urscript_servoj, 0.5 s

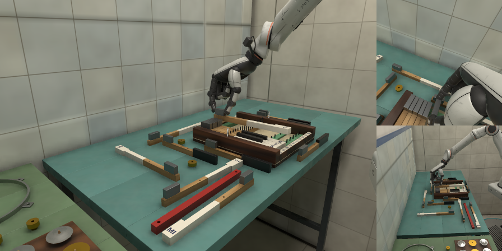R joints 41 27 102 43 40 -65, 620 -291 106, 7 33 -94, 94 -34 -5, 20, tips 21 37 176, 21 94 178, 10 63 93, -14 59 83, -31 58 75. Torso joints 486. Base. Camera 341 605 350, 39 -86 -31, -91 -41 -1
servoj([0.7083, 0.4642, 1.7803, 0.7480, 0.7009, -1.1327])
rq_move(217)
set_thumb([0.021, 0.037, 0.176])
set_index([0.021, 0.094, 0.178])
set_middle([0.010, 0.063, 0.093])
set_ring([-0.014, 0.059, 0.083])
set_little([-0.031, 0.058, 0.075])
set_torso([0.486])
set_base([0.000, 0.000, 0.0000])

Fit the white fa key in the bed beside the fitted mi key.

servoj([0.7002, 0.4766, 1.7742, 0.7425, 0.7006, -1.1180])
rq_move(246)
set_thumb([0.021, 0.043, 0.176])
set_index([0.022, 0.090, 0.177])
set_middle([0.009, 0.063, 0.092])
set_little([-0.030, 0.058, 0.075])
set_base([0.000, 0.000, 0.0001])
